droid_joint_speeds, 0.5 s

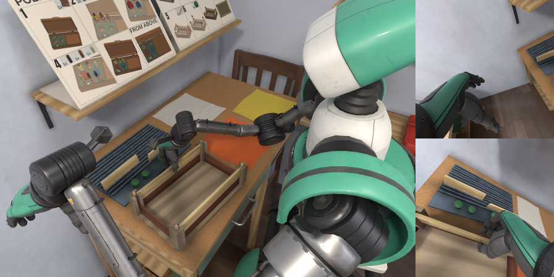R joints 35 14 -41 104 5 -107 70, 486 -69 884, -12 13 -98, 84 -51 -17, 24, tips 15 27 125, 21 66 125, 4 66 125, -13 71 121, -28 74 110. L joints 48 41 -6 108 43 -106 17, 522 322 1111, 0 0 -100, -100 0 0, 96, tips 15 12 123, 21 -106 124, 4 -106 125, -13 -107 122, -28 -104 102. Torso joints 285. Base. Camera 146 525 1585, 25 -72 -65, -94 -33 0

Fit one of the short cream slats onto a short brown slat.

[0.10, 0.00, 0.02, 0.05, 0.07, -0.13, -0.01, 0.75, 0.000, 0.000, 0.000, 0.000, 0.000, 0.000, 0.000, 0.000, 0.000, 0.000, -0.005, 0.000, 0.000, -0.006, -0.002, 0.00, 0.00, 0.00, 0.00, 0.00, 0.00, 0.00, 0.00, 0.000, 0.000, 0.000, 0.000, 0.000, 0.000, 0.000, 0.000, 0.000, 0.000, 0.000, 0.000, 0.000, 0.000, 0.000, 0.000, 0.000, 0.000, 0.000]
